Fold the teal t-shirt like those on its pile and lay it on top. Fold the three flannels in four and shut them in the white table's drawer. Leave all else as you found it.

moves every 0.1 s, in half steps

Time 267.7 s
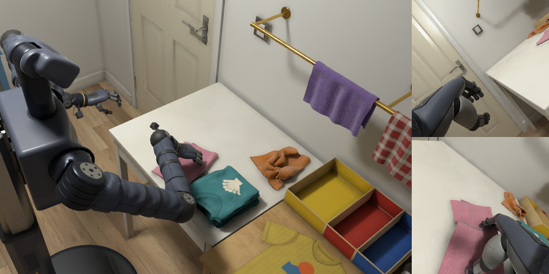C544 R496821535500600501589499546095t515491623i521596627m504607625r488606622l472605602e496771445 L415819616553581527428559463038t515480624i521427626m504427625r487426621l472424609e335726593

R524506473499522501500i499499500m499500500
R516506482499514501500i499500499
Rt500501500i499501499
Ri500502499
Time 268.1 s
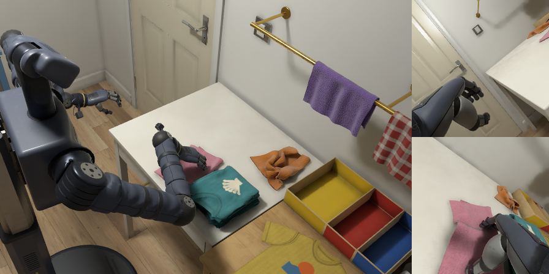C544 R499821532500600501593499537095t515492623i521596626m504607625r488606622l472605602e496772443 L415819616553581527428559463038t515480624i521427626m504427625r487426621l472424609e335726593

Ri500501500
Ri500499501
Rm500499500 E498500
Ri500499500 E484500
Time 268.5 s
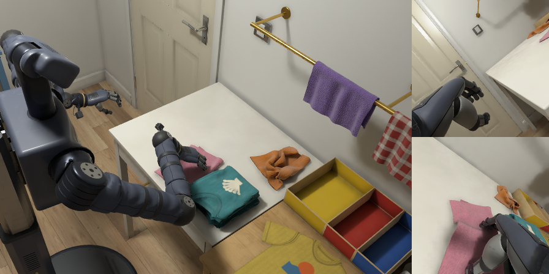C544 R499821532500600501593499537095t515492623i521596627m504607625r488606622l472605602e496772443 L415819616553581527428559463038t515480624i521427626m504427625r487426621l472424609e335726593

Rt501500500 E464500
Ri500501499 E452500
Ri500501500 E459500
Ri500500501
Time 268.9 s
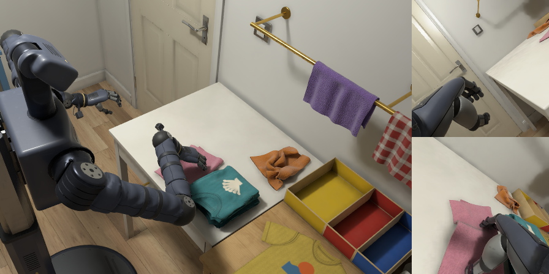C544 R499821532500600501593499537096t515492623i521597626m504607625r488606622l472605602e496772443 L415819616553581527428559463038t515480624i521427626m504427625r487426621l472424609e335726593

hold
hold
Ri500501499m500498500
Ri500503498
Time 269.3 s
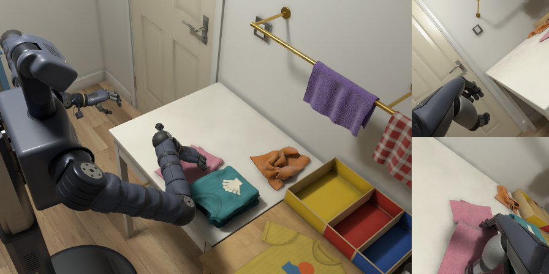C544 R499821532500600501593499536095t516492623i521595627m504607625r488606622l472605602e496772443 L415819616553581527428559463038t515480624i521427626m504427625r487426621l472424609e335726593

Ri500505498
Ri500508497
Ri500510497m500499501
Ri500511496
Ri500510496
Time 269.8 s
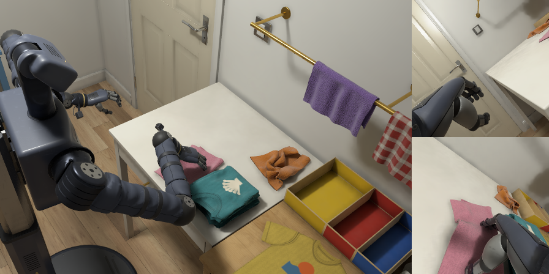C544 R499821532500600501593499536096t516492623i521602626m504607625r488606622l472605602e496772443 L415819616553581527428559463038t515480624i521427626m504427625r487426621l472424609e335726593

Ri500509496
Ri500509496
R501504498i501508497
hold
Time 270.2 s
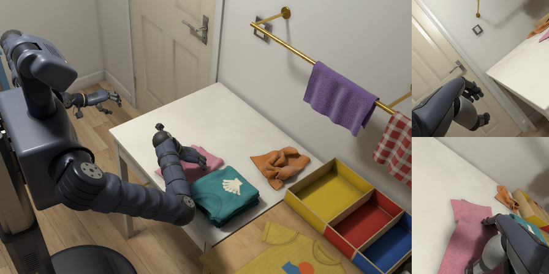C544 R500821532500600500593499536096t516491623i521608623m504607625r488606622l472605602e496772443 L415819616553581527428559463038t515480624i521427626m504427625r487426621l472424609e335726593

hold
Ri500499500m499498500
Ri500496501
Ri500496501
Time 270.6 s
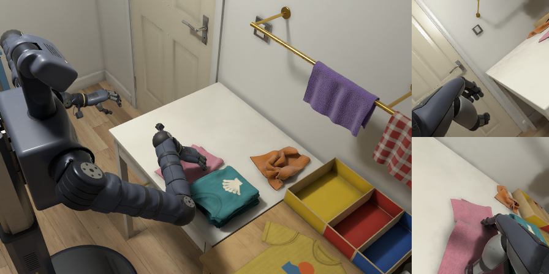C544 R500821532500600500593500536096t516491623i521605624m504606625r488606622l472605602e496772443 L415819616553581527428559463038t515480624i521427626m504427625r487426621l472424609e335726593

hold
hold
Ri500503499m499500501
Ri500504499
hold
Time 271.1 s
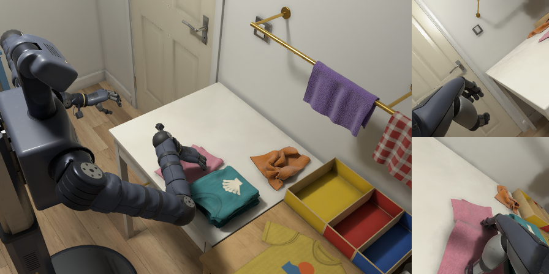C544 R500821532500600501593499536096t516491623i521605625m504606626r488606622l472605602e496772443 L415819616553581527428559463038t515480624i521427626m504427625r487426621l472424609e335726593

Rt500501500i500503499
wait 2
Ri500499501m500500499
hold
Rt499501501
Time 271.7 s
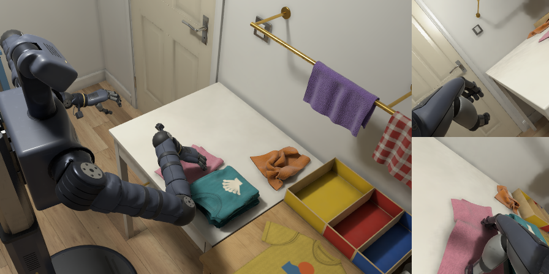C544 R500821532500600500593500536096t516491622i521607624m504606625r488606622l472605602e496772443 L415819616553581527428559463038t515480624i521427626m504427625r487426621l472424609e335726593

Rm500500501
Ri500499501
hold
hold
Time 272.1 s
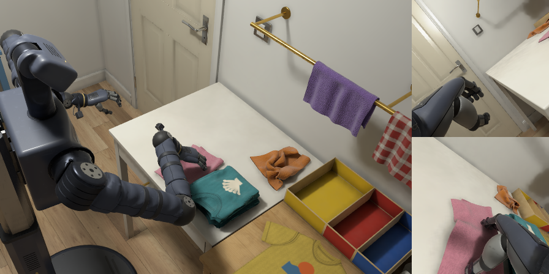C544 R500821532500600500593500536096t516492623i521605624m504606625r488606622l472605602e496772443 L415819616553581527428559463038t515480624i521427626m504427625r487426621l472424609e335726593

hold
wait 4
Ri500502500m500501500
hold
hold
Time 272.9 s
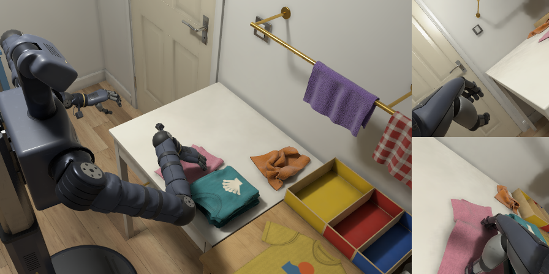C544 R500821532500600500593500536096t516492623i521606624m504606625r488606622l472605602e496772443 L415819616553581527428559463038t515480624i521427626m504427625r487426621l472424609e335726593

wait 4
Ri500499501
hold
hold
hold
Rt500500499m500501499
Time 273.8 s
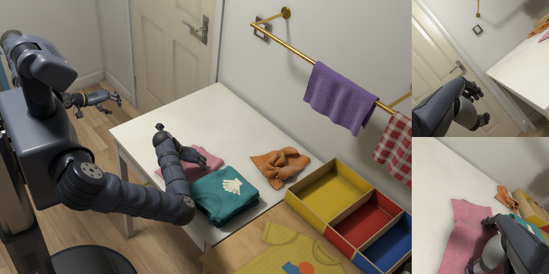C544 R500821532500600500593500536096t515492623i521606624m504606625r488606622l472605602e496772443 L415819616553581527428559463038t515480624i521427626m504427625r487426621l472424609e335726593

hold
hold
hold
Rm500500501
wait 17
Ri500499500
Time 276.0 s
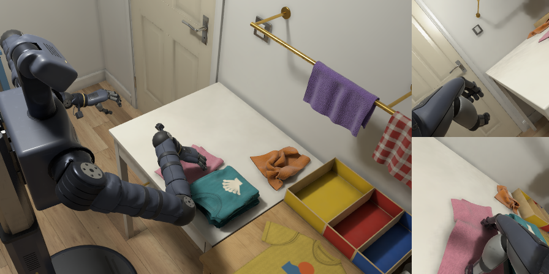C544 R500821531500600500593500536096t516492622i521606624m504606625r488606622l472605602e496772443 L415819616553581527428559463038t515480624i521427626m504427625r487426621l472424609e335726593

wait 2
Ri500499500
Ri500498501
Ri500497501
Ri500495501
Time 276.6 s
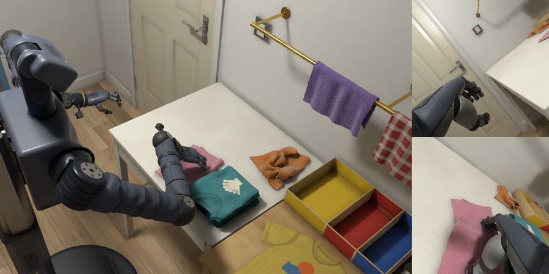C544 R500821532500600500593500536096t516492622i521603625m504606625r488606622l472605602e496772443 L415819616553581527428559463038t515480624i521427626m504427625r487426621l472424609e335726593

hold
Ri500496501
Ri500496501
Ri500495502
Ri500494502
hold
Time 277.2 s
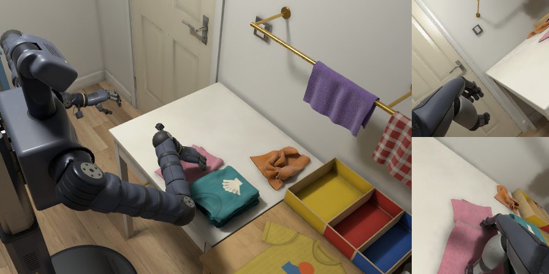C544 R500821532501600501593499536096t516492622i521599626m504606625r488606622l472605602e496772443 L415819616553581527428559463038t515480624i521427626m504427625r487426621l472424609e335726593

Ri500495501
Rm499501500
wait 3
Rt500500501
Rm499502500
hold
Rt500501500
hold
hold
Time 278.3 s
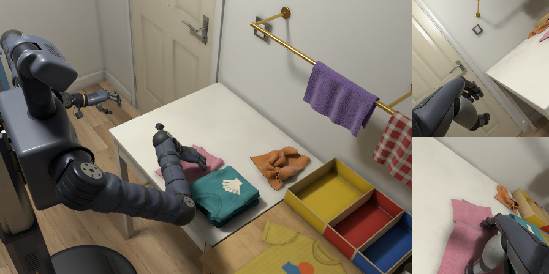C544 R500821532500600501593499536095t516492623i521598626m504606625r488606622l472605602e496772443 L415819616553581527428559463038t515480624i521427626m504427625r487426621l472424609e335726593

hold
hold
Rm500502499
Ri500497500
Rm500503499
hold
Ri500497501
Ri500495501m499502500
hold
Ri500495501
Ri500495501
hold
Rm500501500
Ri500495501m500501501
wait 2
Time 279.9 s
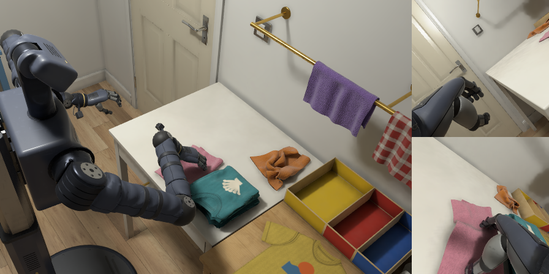C544 R500821532501600501593499536095t516492623i521596626m504607626r488606622l472605602e496772443 L415819616553581527428559463038t515480624i521427626m504427625r487426621l472424609e335726593

Rm500501500
hold
Ri501495501
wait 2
Ri500496501m500501499
hold
R498502499 L500496500
R498488499i500497501e502482501 L500484500e500484500
R498472499e502466501 L500468500e500468500
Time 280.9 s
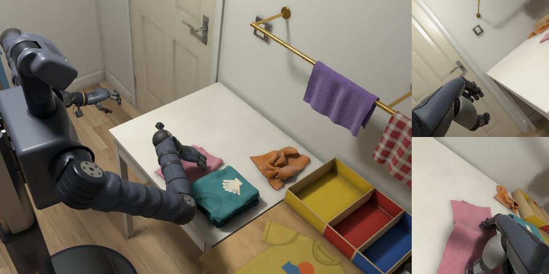C544 R500819531500600500593500536093t516492623i521593627m504607625r488606622l472605602e496770443 L415816616553581527428559463038t515480624i521427626m504427625r487426621l472424609e334724593

R500458500t500498500i500501499e500458500 L501458498e498458499
R500458500t500496500i500510497m500499500e499460502 L500458497e498460499
R500466500i500512497e497464500 L500466500e500468500
Rt500498500i500509498 L500486500
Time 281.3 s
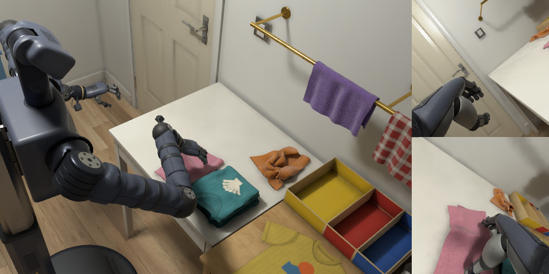C544 R500811531500600500593500536096t515488623i521602625m504607625r488606622l472605602e496762443 L415809615553581527428559463038t515480624i521427626m504427625r487426621l472424609e334716593

Ri500504499
hold
hold
hold
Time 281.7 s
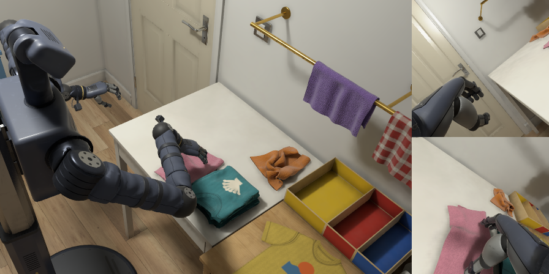C544 R500811532500600500593500536096t515488623i521605624m504606625r488606622l472605602e496761443 L415809616553581527428559463038t515480624i521427626m504427625r487426621l472424609e334716593

R501470498t500503501i500494501m500495500r500497500l500498501 L506474495498502503500t500503500i500497500m500497500r500496500l500497500
R501442498t500511501i500485501m500487500r500489500l500491505 L513450489497504508500t500507500i500493500m500493500r500493500l500493500
R502434497t500511501i500486500m500487500r500489500 L516440485496504509500
R503438492t500512500i500489500m500487500r500489500l500494503e518474503 L517442483496504509500
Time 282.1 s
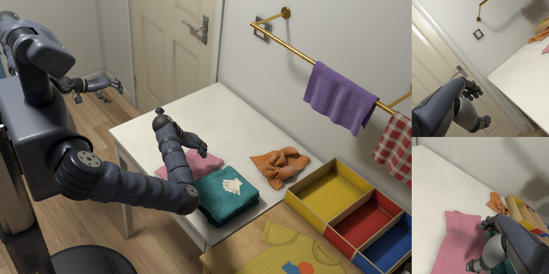C544 R500800531500600500593500536078t516499624i521590625m504593625r488595622l472597606e498759443 L417799613549584524424554463050t515486624i521420626m504420625r487420621l472418609e334707592

R503444492t499511500i500489500m500487500r500489500l501490503e518472503 L520450482496506509500
R504452495t500512500i500494500m500489500r500489500l500489503 L523456482495506506500
R504460495503498492500t500505500i500495500m500495500r500491500l500491501 L521462481498504499500
R504464491509494484500t500504500m500497500l500495500 L521466478503502492500
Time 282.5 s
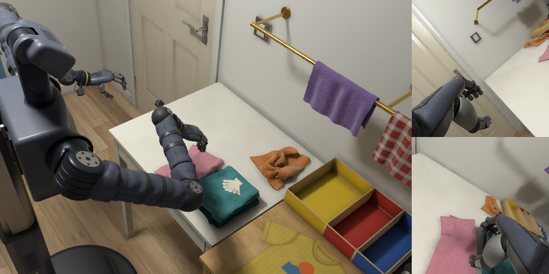C544 R501790530504600502593496537057t515510624i521582625m504582625r488582622l472584609e501754443 L422790609548585521422552465051t515486624i521420626m504420625r487420621l472418609e333698591

R503468490511492481500t499500500i500499500m500500501 L524470473505502489500
R505468489511492481500t500506500i500497500m500498500 L527470473505502486500
R507470487511494481500t500502500i500499500m500499500 L528472471505504486500
R511472485511494481500t501505500i500497500m500498500 L528472471505504489500
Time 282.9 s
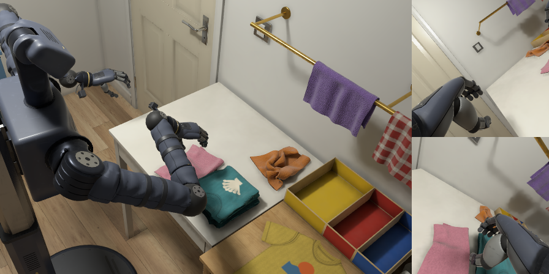C544 R503783528518598512589479541051t515514625i521579625m504580625r488581622l473583609e503752438 L428783603556580523426560469051t515486624i521420626m504420625r487420621l472418609e333699591

R512472484511492481500t500499500i500501500m499500500 L531472468505504489500
R513472482511492481500t500499500m500501500 L532472466505502486500
R511474481511494481500m500501500 L536472464505502486500
R514474481511494481500e510488463 L537474463505504489500
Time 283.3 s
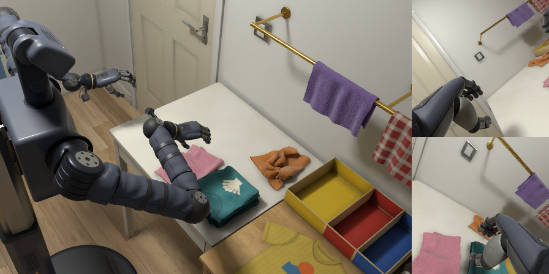C544 R505777525529594520583465543052t515513625i521580625m504581625r488581622l473583609e505751431 L435778597562574525431567473051t515486624i521420626m504420625r487420621l472418609e333702591

R517474480513494482500e511484458 L537476463505504489500
R519476477513494482500 L538476461505502486500
R520478475511492481500 L541476458505502486500
R520480475511492481500 L543476457504502488500
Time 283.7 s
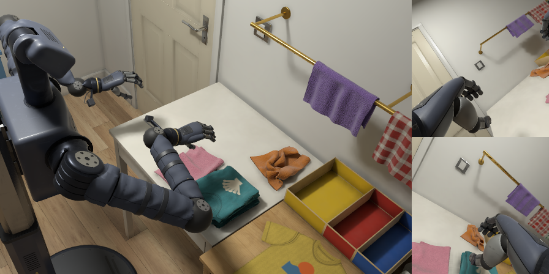C544 R511771520542585531573448543052t515513625i521580625m504581625r488581622l473583609e506748421 L444772587570566527438575477051t515486624i521420626m504420625r487420621l472418609e334711593

R522480474511494481500 L545478456505504489500
R523480472511494481500 L546480454505504489500
R526482472511494481500 L548480451504502488500
R527484470511492481500 L549480449505502486500
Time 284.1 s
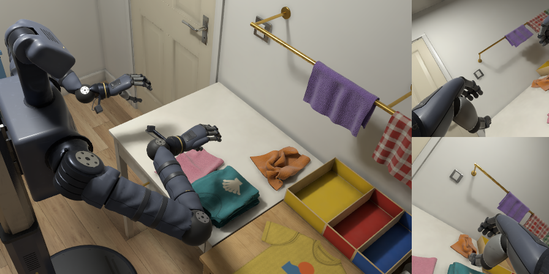C544 R515767515551577539564436542052t515513625i521580625m504581625r488581622l473583609e506746410 L454767578575560527443580481051t515486624i521420626m504420625r487420621l472418609e338725594

R530484470511492481500e493484441 L552482449507504487500
R531486468513494482500e492482443 L553484447505504489500
R532486466513494482500e488484445 L554486446504504488500
R533488465511492481500e484486444 L556488444505502486500
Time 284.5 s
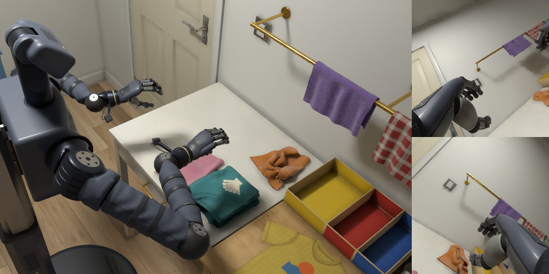C544 R523763507559563550551423538052t515513625i521580625m504581625r488581622l473583609e504743397 L467763566581551528451586486051t515486624i521420626m504420625r487420621l472418609e347743593

R534490463511492481500e482486447 L557488442505502486500
R534492463511494481500 L558488441504504488500
R537494463513494482500 L562492439505504489500
R538496461513492482500 L563494437505504489500
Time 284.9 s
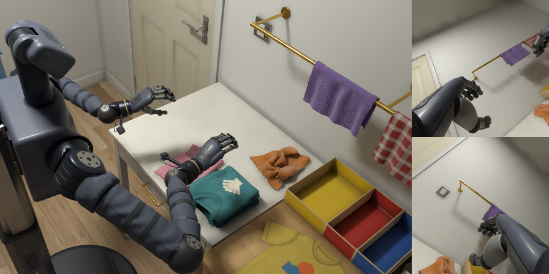C544 R531761500564550558537413533052t515513625i521580625m504581625r488581622l473583609e500740386 L480761553586542528459591490051t515486624i521420626m504420625r487420621l472418609e362761587

R539496459511492481500 L564494435504502488500
R541498458511494481500 L565494434504502488500
R542500459511494481500e489488475 L567498432507504487500e580546452
R539502459511494481500e491488481 L564500435505504489500e575536455
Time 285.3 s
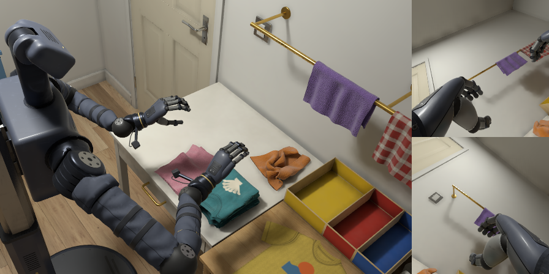C544 R540760491567535565523406527052t515513625i521580625m504581625r488581622l473583609e496738379 L495760538590533528467594495051t515486624i521420626m504420625r487420621l472418609e379774576

R525500476 L541500461502502494500e547520470
R507500493502498497500
L497498500
hold
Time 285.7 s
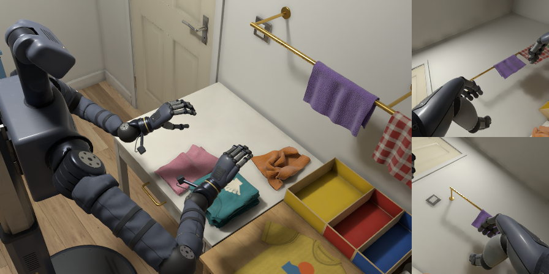C544 R542760489567532567519405526052t515513625i521580625m504581625r488581622l473583609e496737377 L498760535591532528468595495051t515486624i521420626m504420625r487420621l472418609e385776572

R500500500
hold
B500500495
B500500482
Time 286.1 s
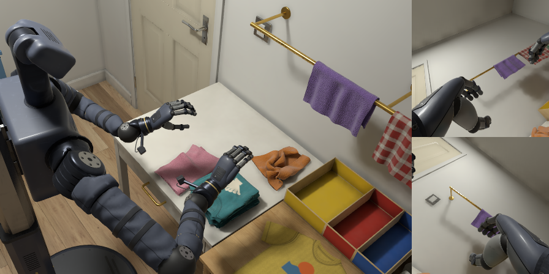C544 R542760488568532566519405526052t515513625i521580625m504581625r488581622l473583609e495737377 L499760534591532527468595496051t515486624i521420626m504420625r487420621l472418609e385776572

B500500463
R501500496 L499500497 B500500449
L502500494501500498500 B500500442
R500500496 B500500444
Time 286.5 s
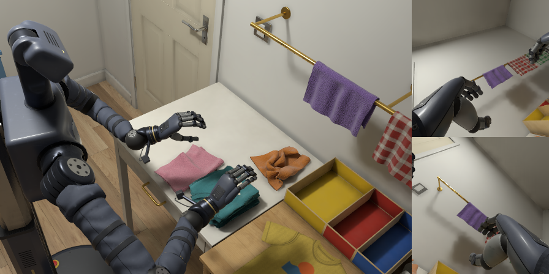C544 R545760463577532555523405522052t515513625i521580625m504581625r488581622l473583609e482737363 L509760516594531512469595501051t515486624i521420626m504420625r487420621l472418609e400777571

L500500500 B500500454
B500500471
B502500489
R500500506 L500500506 B510500499
